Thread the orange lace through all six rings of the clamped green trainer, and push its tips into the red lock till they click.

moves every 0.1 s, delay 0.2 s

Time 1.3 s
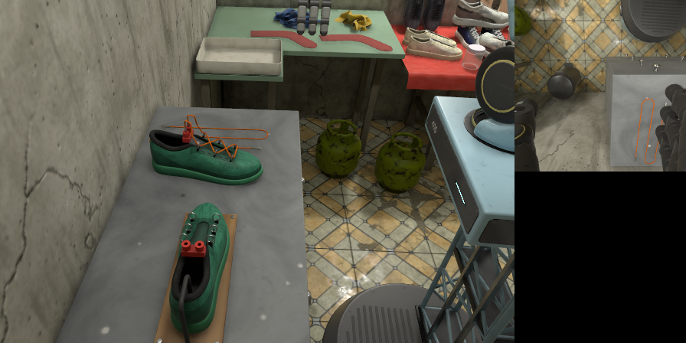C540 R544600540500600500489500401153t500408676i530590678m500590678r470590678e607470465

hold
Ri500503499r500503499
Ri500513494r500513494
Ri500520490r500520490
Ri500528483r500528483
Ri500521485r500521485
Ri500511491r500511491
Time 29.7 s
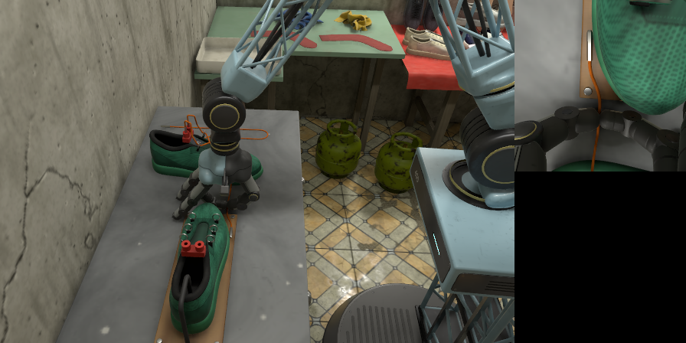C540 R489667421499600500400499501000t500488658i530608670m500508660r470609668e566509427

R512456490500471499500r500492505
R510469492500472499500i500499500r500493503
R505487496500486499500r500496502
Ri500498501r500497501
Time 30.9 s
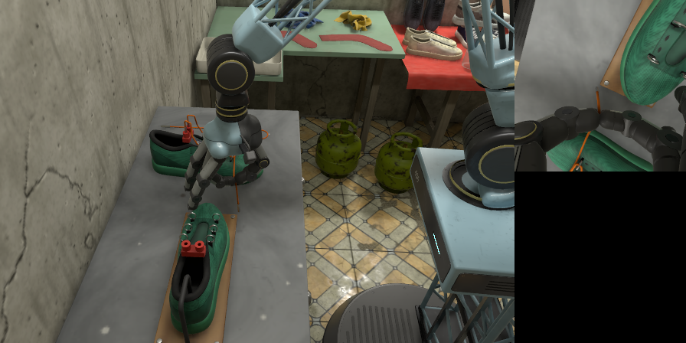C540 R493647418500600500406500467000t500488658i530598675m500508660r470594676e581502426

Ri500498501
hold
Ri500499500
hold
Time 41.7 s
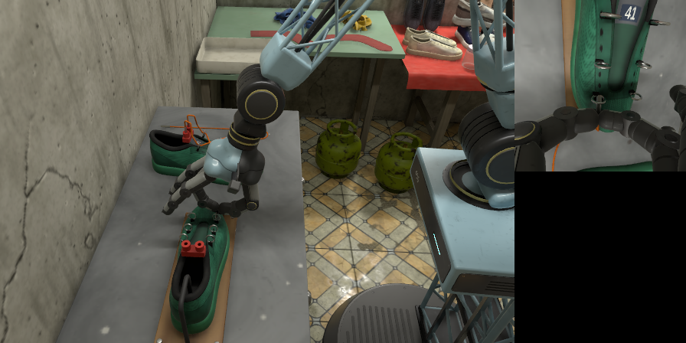C540 R484652402469594488405469509000t500487657i530595677m500507660r470594676e583501421

R500501495489500501500e496503522
R500501495488500500500e495504523
R499500496492500500500e496504516
Re499502507
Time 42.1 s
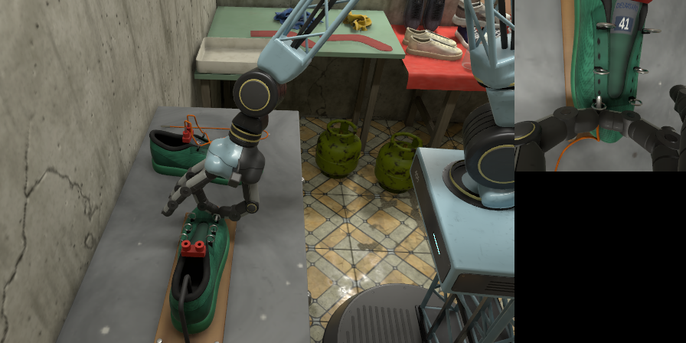C540 R485652399468591474405470514000t500487657i530595677m500507660r470594676e581502430

R499499498499500501500
hold
hold
hold
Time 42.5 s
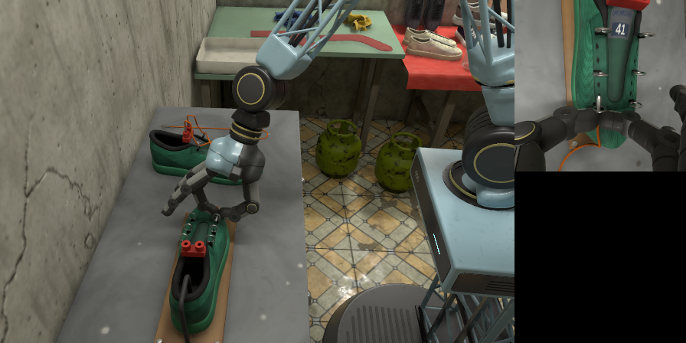C540 R485652399467589470406471515000t500487657i530595677m500507660r470594676e581503432

Rm500493496
R499500498t500502499i500508496m500497498r500508496
Rt500498500i500520488m500504500r500520489
Rt500495500i500521487m500509500r500519489
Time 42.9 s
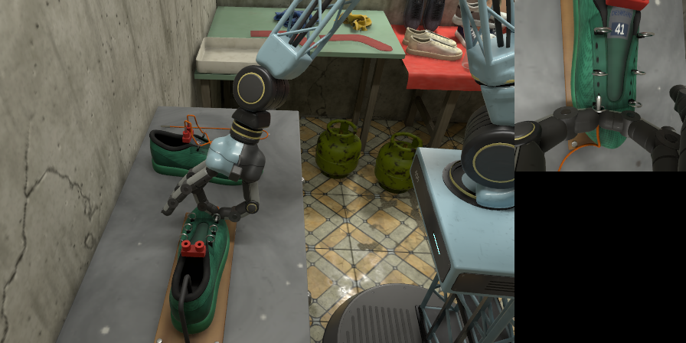C540 R484653399467589469406471515000t500486657i530596676m500507660r470596676e581503432

Rt500494501i500516489m500510501r500520487
Rt500495501i500513490m500509501r500514489
Rt500496501i500509493m500504500
Rt500496501i500506495m500501500
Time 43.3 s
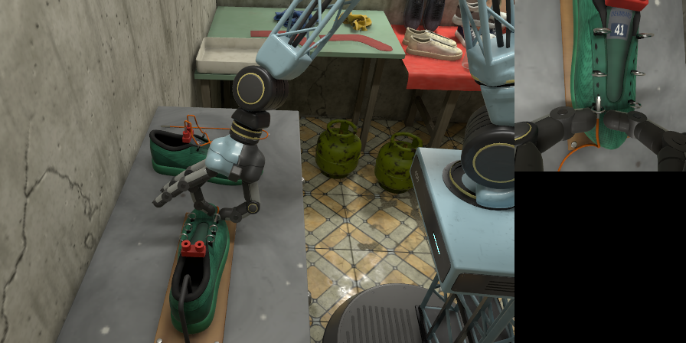C540 R484652399467589469406471515011t500482657i530619662m500516660r470620661e581503432

Rm500499500
R501501500
R502502502
R501502504t500500501
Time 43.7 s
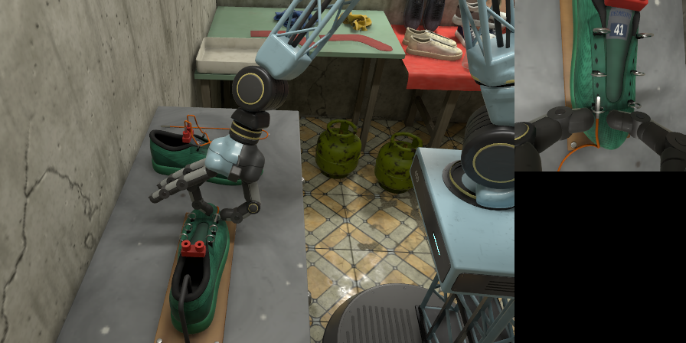C540 R484653399467589469406471515015t500480658i530624657m500517660r470624657e581503432

R501502504t500502500
R501503504499500500500
R501503504
hold
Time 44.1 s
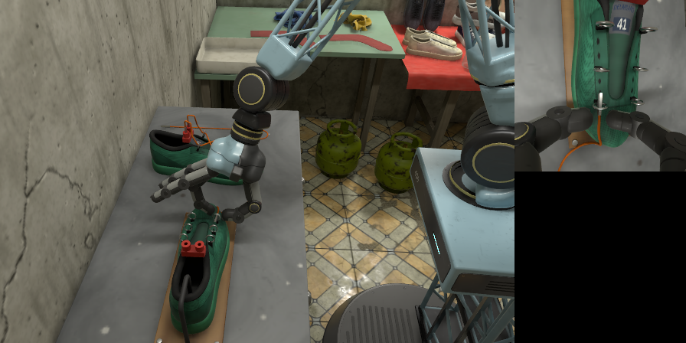C540 R485654400467589469406471515014t500480658i530624657m500517660r470624657e581503434

hold
hold
hold
R499499500t500501500m500498500
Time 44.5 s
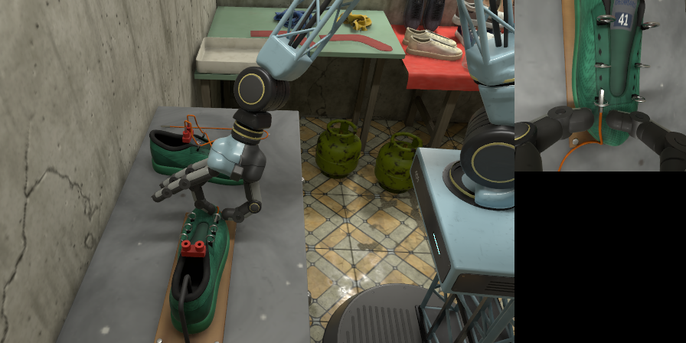C540 R485654401467589469406471516013t500481658i530624657m500517660r470624657e580504435

Rt500505500m500495500
Rm500495500
R499500500t500505500m500495500
Rt500504500m500495500
Rt500504500m500495500
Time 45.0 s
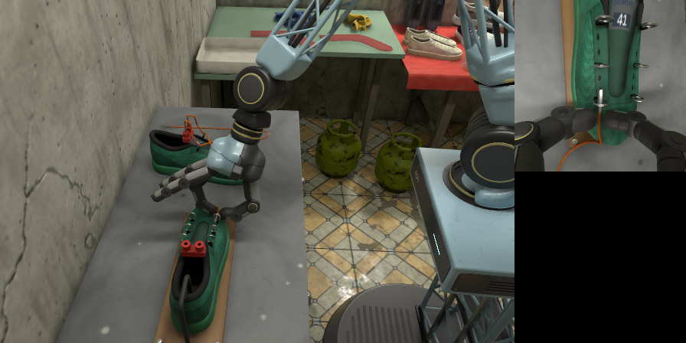C540 R485654401467589469406471516004t500485658i530624657m500512660r470624657e580504435

Rt500504500m500495500
Rt500504500m500495500
Rt500505499m500494499
Rt500501499m500497498
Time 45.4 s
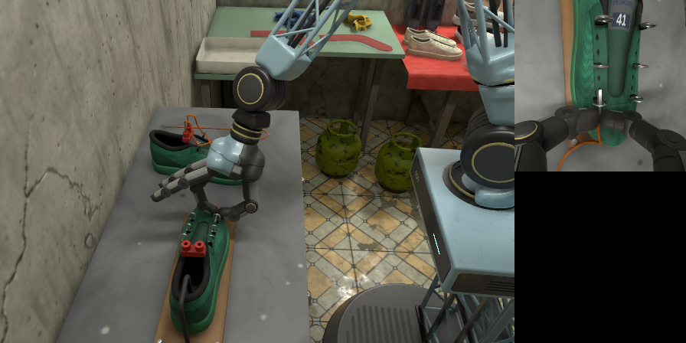C540 R484654401467589469406471516000t500488659i530624657m500508661r470624657e580504435

R501499497t500504497i500496503m500493496r500497503
R501498495i500493506m500494496r500493506
R500497495i500492506r500493506
R500497495t500503498i500493505r500492506
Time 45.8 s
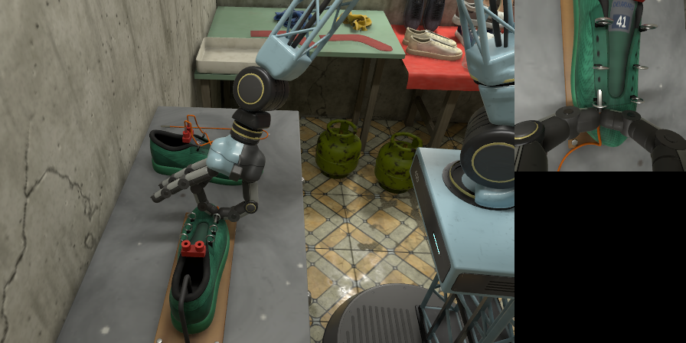C540 R485654400467589469406471516000t500489659i530621660m500508662r470622659e581503434

Ri500493505r500492506
Rt500504498i500494504m500493496r500492506
Ri500494504r500492505
Rt500505497i500493505m500492495r500493505
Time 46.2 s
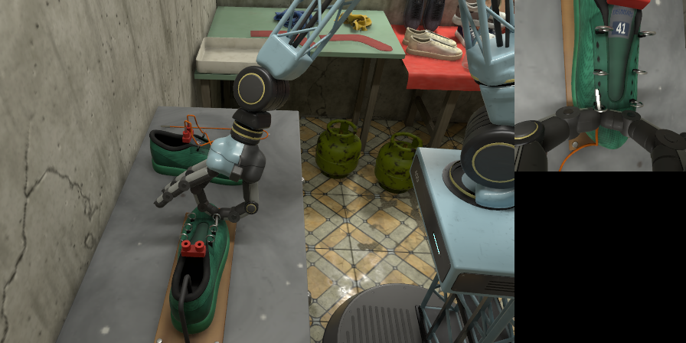C540 R485653399467589469406471516000t500489658i530612666m500508661r470612667e581503433

Ri500494504r500495503
Rt500500498i500501500m500498496r500502499
Rt500492500i500512492m500508499r500512491
Rt500487499i500516489m500515499r500518486
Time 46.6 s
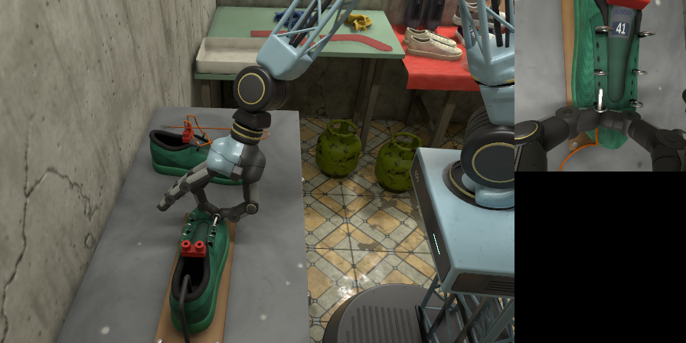C540 R485653399467589469406471516000t500488659i530607670m500508661r470606671e581503433

Rt500486500i500514489m500516500r500514489
Rt500488500r500509493
Rt500495500m500504500
Ri500504496r500501499
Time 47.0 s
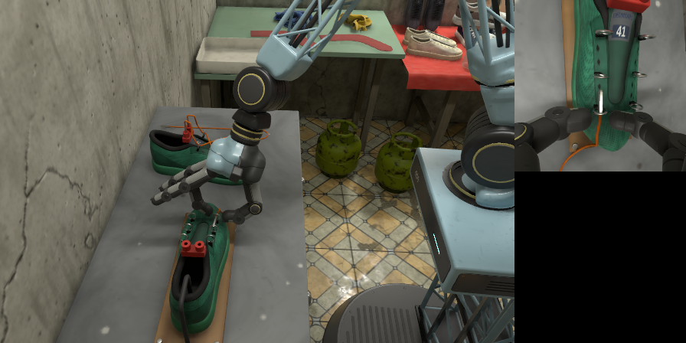C540 R485653398467589469406471515025t500475658i530622659m500523660r470624658e581503433

hold
Rt500501500
R500500499
R500500497504500499500
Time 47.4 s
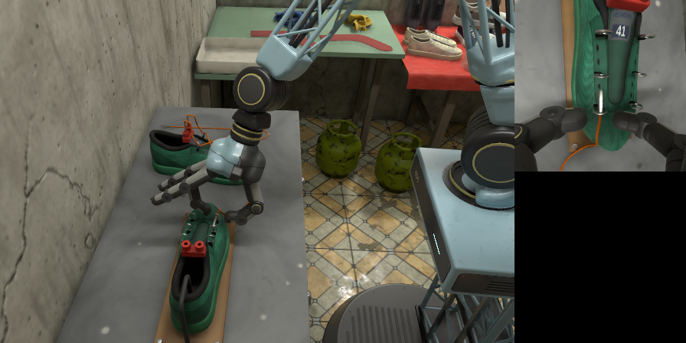C540 R485653399467589469406471515028t500473658i530622660m500524660r470624657e581503433

R500499494507500499500
R500498491509500500500
R500498492509500500500e503497476
R500499493509500499500e502498479
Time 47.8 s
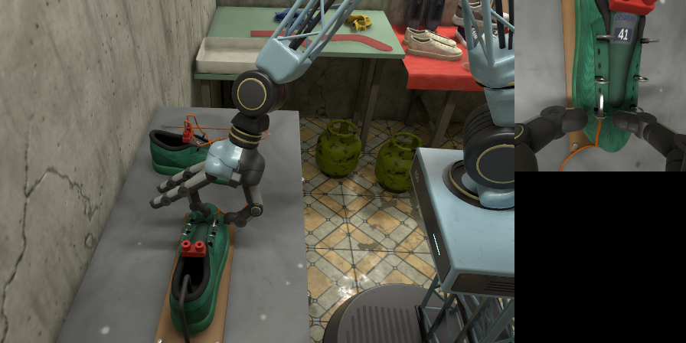C540 R485653396468592476405470513027t500474657i530622660m500524660r470625657e581502425

R500499493509500499500e502498478
R500498494507500500500
R500499497
R500500500
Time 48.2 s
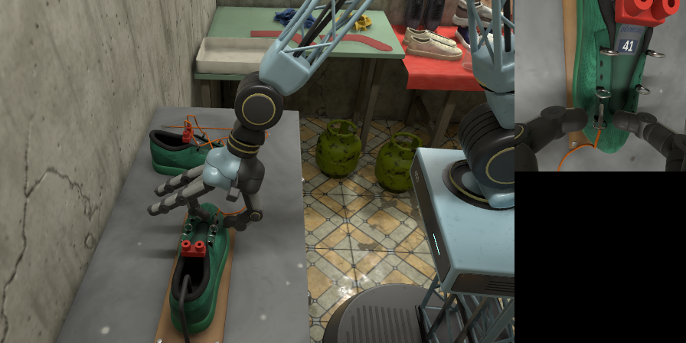C540 R484652394469594487405470509027t500474657i530622660m500524660r470625657e582501417

hold
hold
R499499500t500503500i500503497m500497500
Rt500505500m500495500
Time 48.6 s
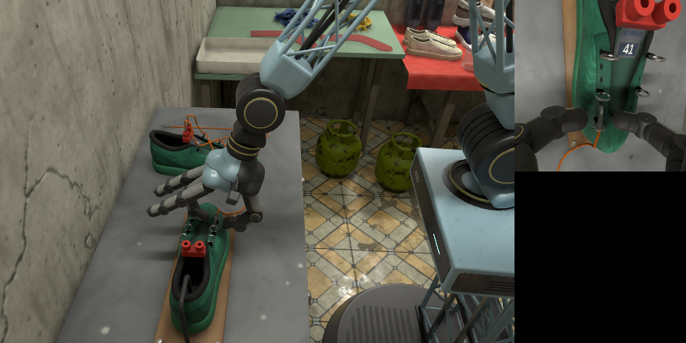C540 R484652394468594488405469509027t500474657i530622660m500524660r470625657e582501416

R499499500
Rt500504500m500495500
Rm500495500
Rt500503500
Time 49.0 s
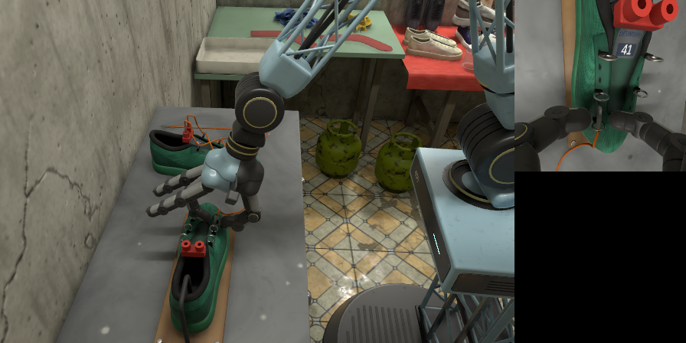C540 R484652394469594488405470509018t500478658i530621660m500519660r470625657e582501416

Rt500503500m500495500
Rt500504500m500495500
Rt500504500
Rt500504500m500495500
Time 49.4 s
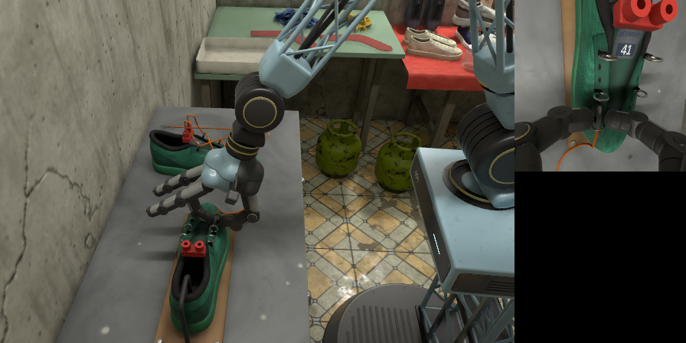C540 R484652394468594488405469509009t500481658i530621660m500513660r470625657e582501416

Rt500504500m500495500
Rt500504500
Rt500505499m500497500
Rt500505499
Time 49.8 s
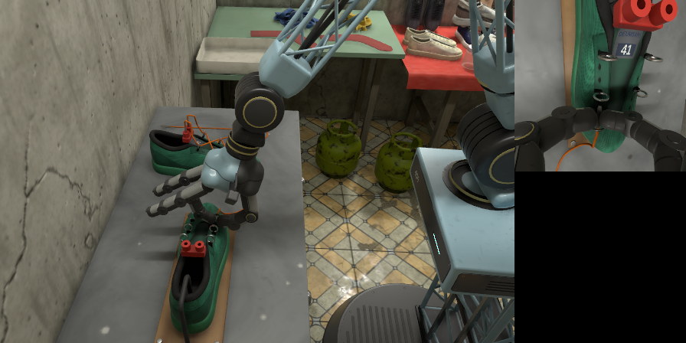C540 R484652394468594488405469509000t500486658i530621660m500508660r470625657e582501416

Rt500500499m500499500
Rt500502498i500502498m500495497r500498502
R498498498499500500500t500505496i500498501m500491494r500493506
R497496494497500500500t500507496i500494504m500489493r500493506
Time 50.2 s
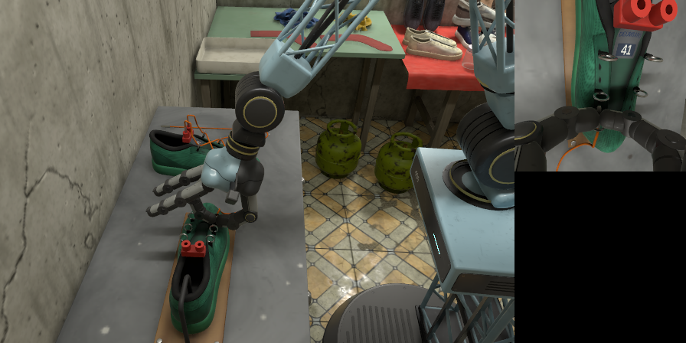C540 R484652394468594488405469509000t500487658i530621660m500508660r470624657e582501416

R497497493496500500500t500506496i500493505m500490494r500492506
R498499493497500500500t500504498i500495504m500493497r500492506
R499500495498500500500t500503498m500495497r500492506
Rr500492505
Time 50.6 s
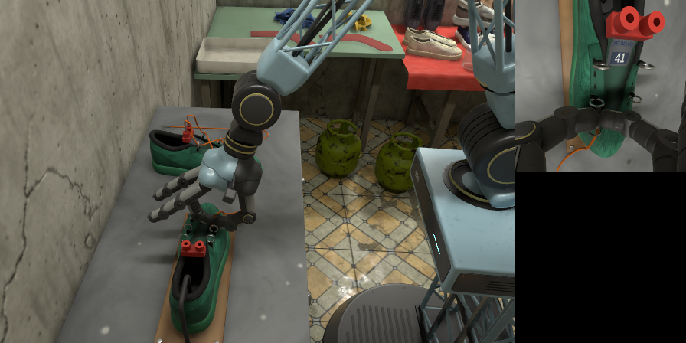C540 R483651391469594484405470511000t500487658i530608670m500508660r470615664e582501418

Ri500501499r500492505
Rr500492505
Rm500496498r500495503
Rt500501499m500499499r500501499
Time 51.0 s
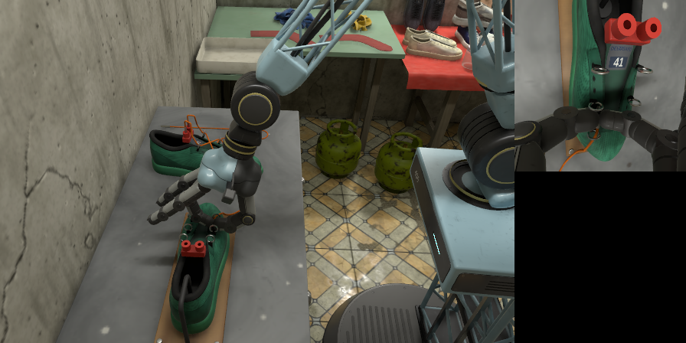C540 R483651390469593483405470511000t500487658i530607671m500508660r470605671e582502418

Rt500499500m500501500r500505497
hold
Rt500497500i500508495m500504500r500507495
Rt500494500i500514490m500507500r500511492
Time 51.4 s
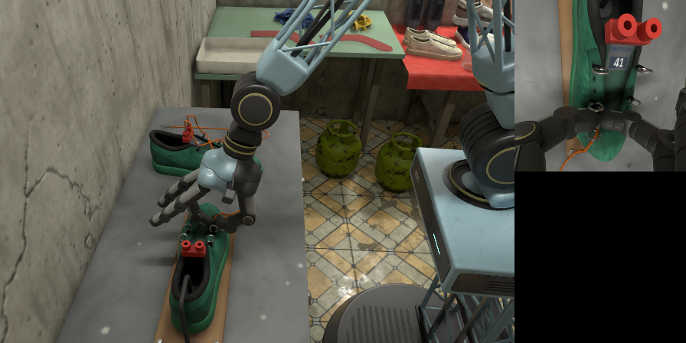C540 R483651390469593483405470511000t500486658i530605672m500509660r470608670e582502418

Rt500493500i500512491m500508500r500513491
Rt500496500i500507495m500506500r500510493
Ri500507494r500506495
Ri500508493r500503497
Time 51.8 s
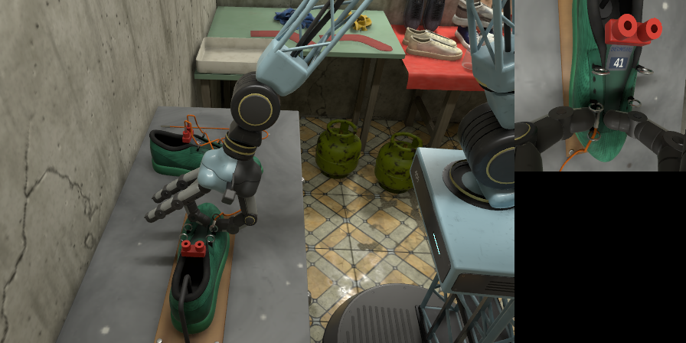C540 R483651390469593483405470511013t500480658i530616664m500516660r470621660e582502418

R501500501501500500500
R502500503505500500500r500505496
R502501504508500500500e502499486
R502502505506500500500i500501499r500503497e500500493
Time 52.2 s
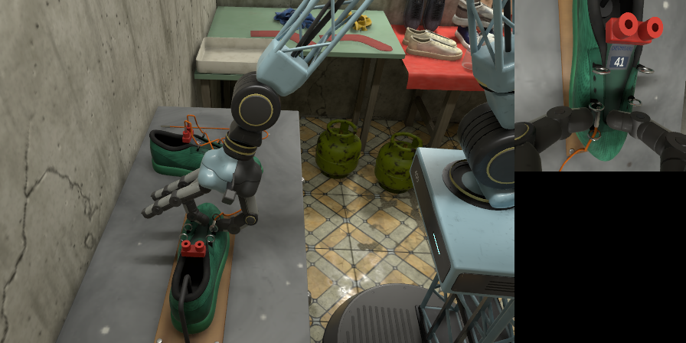C540 R483651391469594486405470510014t500480658i530624658m500517660r470622660e582501416

R501503508503500500500
R501502506
R501501501
hold
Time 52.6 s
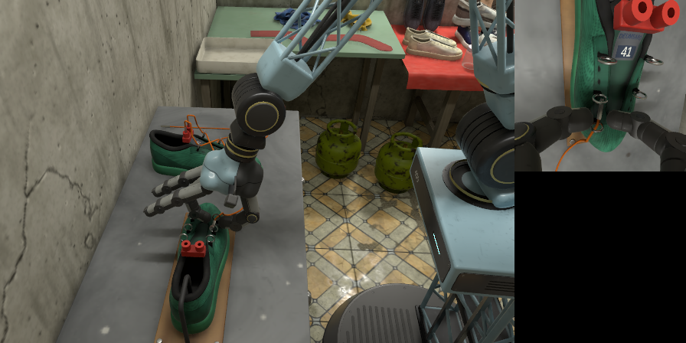C540 R484652394469595491405469508015t500480658i530625657m500517660r470625657e582501415

hold
R499500500t500502500m500498500
R498501500t500505500m500495500
Rt500505500
Rt500505500m500495500
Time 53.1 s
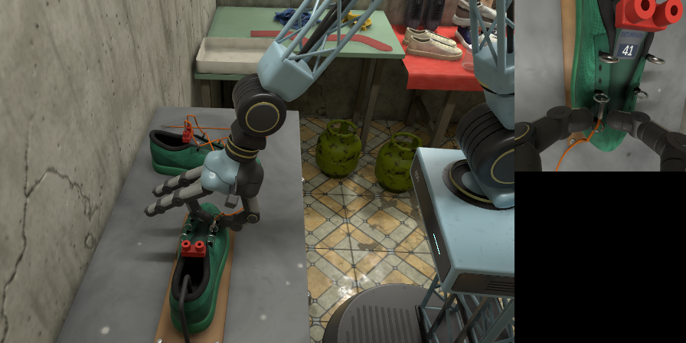C540 R484652393469595491405469508013t500481658i530625657m500517660r470625657e582501414

Rt500504500m500495500
Rt500504500m500495500
Rt500504500m500495500
Rt500501499m500498499
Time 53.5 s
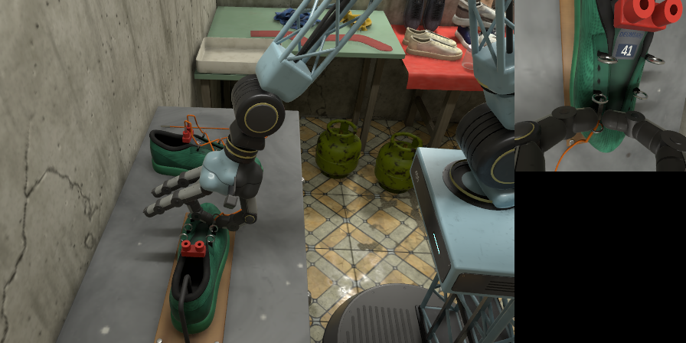C540 R483652393469595491405469508002t500486658i530625657m500510660r470625657e582501414

Rt500502498i500496503m500496497r500496503
Ri500493506r500494505
Rt500504498m500495498r500494505
R500499500i500495504r500495504
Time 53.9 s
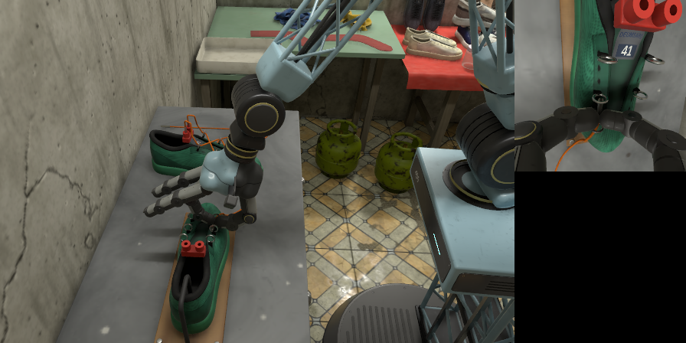C540 R483652393469595491405469508000t500487658i530622659m500508660r470622659e582501414

R500494501i500496503r500495504
R500489502i500496503
R498487503i500495504m500495497r500495504
R496488503500500499500t500504498i500492505m500494497r500492505
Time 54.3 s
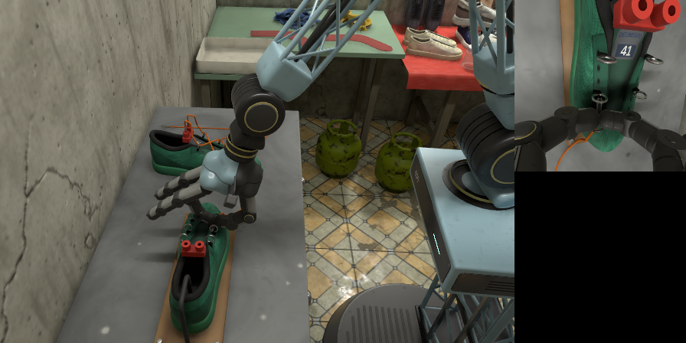C540 R483650394469595491405469508000t500488658i530616664m500508660r470616664e584501415

R494487503500499494500i500492505m500493496r500492505
R493486503500499490500t500505497i500492505r500492505
R492486503500499488500i500492505m500491495r500492505
R492487502500499487500i500492505m500492495r500492505
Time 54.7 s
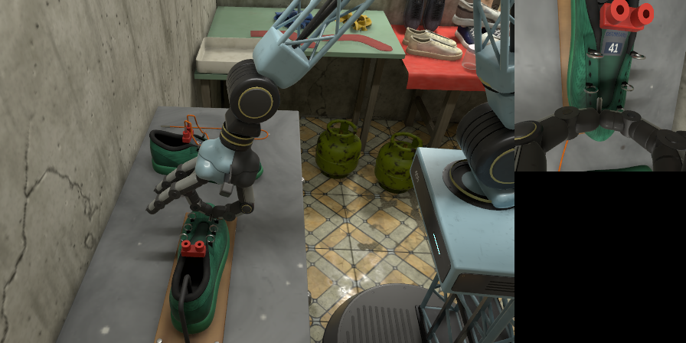C540 R482645395474596491404474507000t500488658i530608669m500508660r470608669e583501416

R490490502500499487500t500506497i500493504m500490495r500493504
R489494502500499486500t500507496m500489494
R487496501500499485500m500489493
R487498501500499485500t500508495i500499500m500488492r500499500
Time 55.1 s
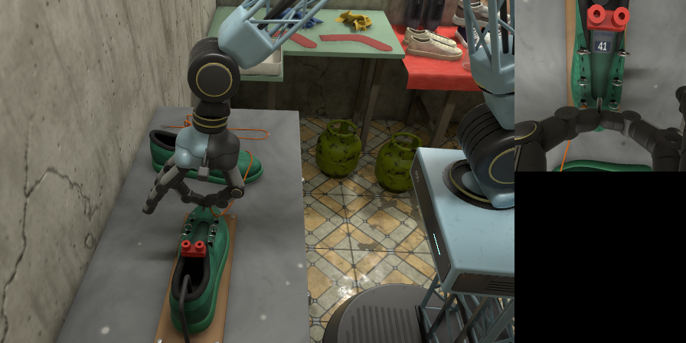C540 R478640396493599491400493506000t500488658i530599675m500508660r470599675e574505417

R489509500500498483500m500487492r500500499e458524494
R490520499500498481500t500509495i500501499m500486492r500501499e451531486
R492523498500498484500m500485491e458529487
R497519499500499490500t500510494m500485490e472520494
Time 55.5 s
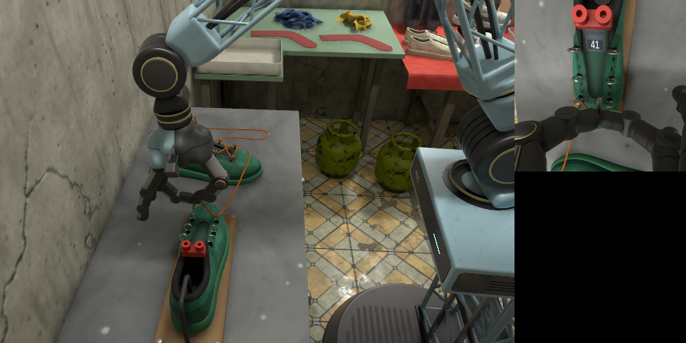C540 R474641396518598491402518504000t500488658i530597675m500508660r470597675e556515414

R501510501t500509494i500499501m500486491r500499501e487510499
R500504500501500499500t500506497i500497502m500491495r500497502
hold
Ri500497501r500497501
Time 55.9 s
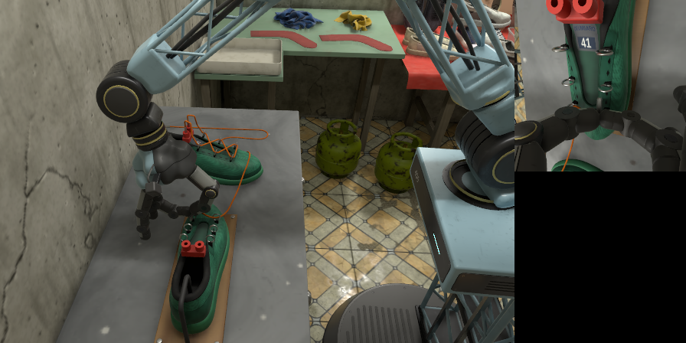C540 R473648396530595491405531503000t500488658i530598675m500507660r470598675e548521413

hold
R500500499
R498502497
R498503495
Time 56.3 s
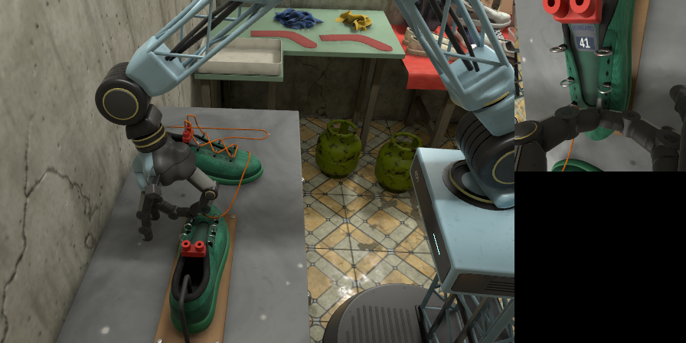C540 R473648396531595492405531503000t500488658i530594676m500508661r470594676e548521413

R498503495501500500500
R498501495
R499500495
R500500495497500501500
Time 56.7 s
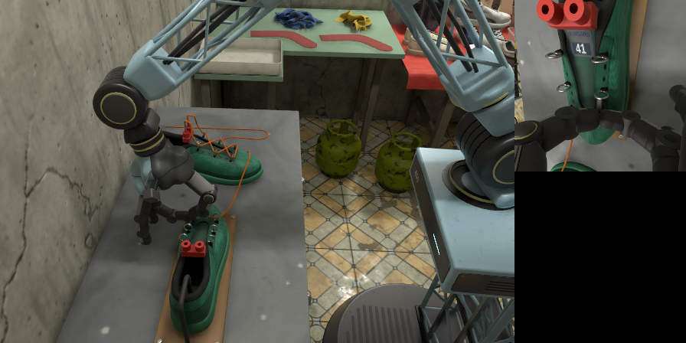C540 R472649394531595493405531503000t500488659i530594676m500508661r470594676e547522411

R500501496493500501500
R499501497490500501500
R499501497490500500500t500507496m500490494
R500501495489500500500t500508495m500488492
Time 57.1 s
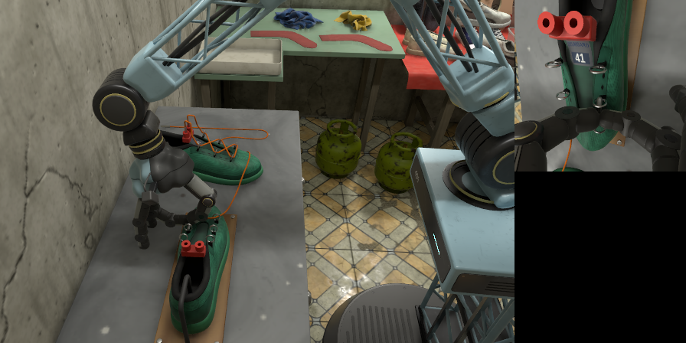C540 R471649392530595487405530501000t500488659i530594676m500508661r470594676e547522414

R500501495488500501500m500488493
R500501496491500501500
R500501496t500509495m500486492
Rt500510494m500485490
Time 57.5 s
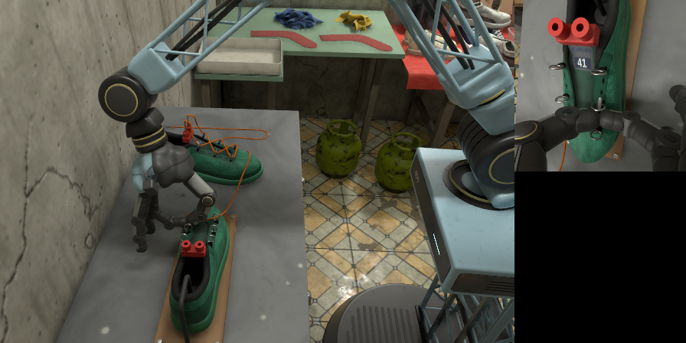C540 R471650390529591472404529496000t500488658i530594676m500508661r470594676e546522421

Rt500511493m500483489
hold
Rt500508494i500506497m500487491r500506497
Rt500501497i500517491m500498496r500519490
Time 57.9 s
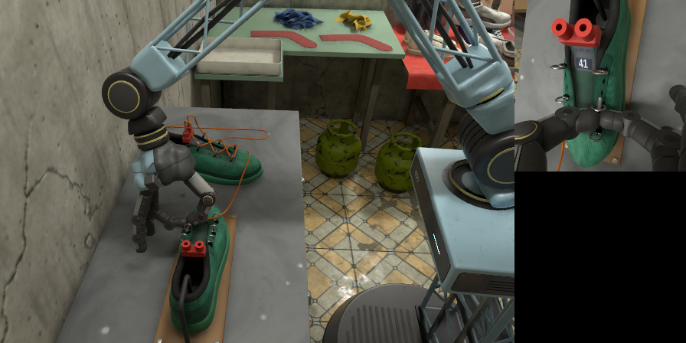C540 R471650390529591470404529495000t500488658i530594676m500507661r470594676e546523421

Rt500494499i500522487m500507499r500519489
Rt500493500i500520487m500510500r500519487
Rt500493501i500515488m500510501r500514489
Rt500494501i500509492m500505501r500511491
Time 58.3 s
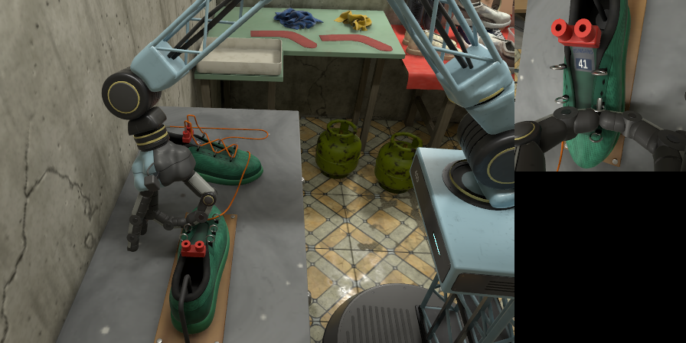C540 R471650390529591470404529495005t500484657i530615664m500512659r470614665e546523421

Rr500506495
Rt500496501
R501500500499500500500
R501501502t500497502
